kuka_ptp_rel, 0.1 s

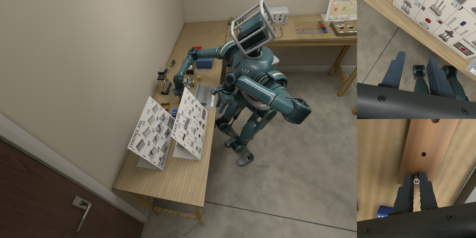R joints 70 52 -81 99 -103 86 141, 465 -258 857, 0 0 -100, -100 8 0, 9. L joints 137 59 -102 121 -69 91 51, 381 217 1160, 30 -6 -95, -19 -98 0, 35. Torso joints 382. Base. Camera 717 807 1912, -11 -64 -76, -92 35 -16

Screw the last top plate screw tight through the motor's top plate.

R: PTP_REL {A1 0.49, A2 0.14, A3 0.27, A4 0.32, A5 0.41, A6 0.64, A7 0.10}
R: GRIP(0.3)
